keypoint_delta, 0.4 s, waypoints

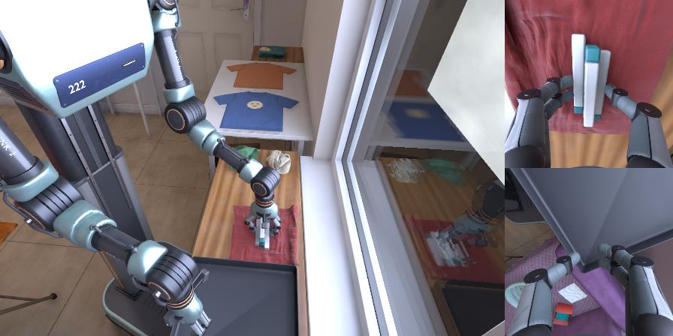R -143 730 266, 0 100 0, 88 0 -48, 26, tips 0 -22 145, 12 21 147, -12 21 147. L 45 825 611, 0 100 1, -100 0 7, 43, tips 0 31 145, 12 -29 147, -12 -29 147. Base. Camera 846, 1 66 75, 100 -1 0

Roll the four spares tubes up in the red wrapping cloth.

R500500500496500502504500498t500500500i500500500m500500500 L500500500491500501509500499t500504500i500496500m500496500 B500500500
